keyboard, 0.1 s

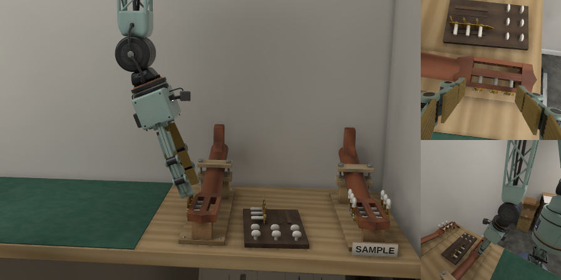R -54 388 1358, 37 93 -4, -10 -1 -99, 94. Camera 513, 0 20 98, 100 -1 0

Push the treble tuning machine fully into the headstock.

> d7 r4 w2
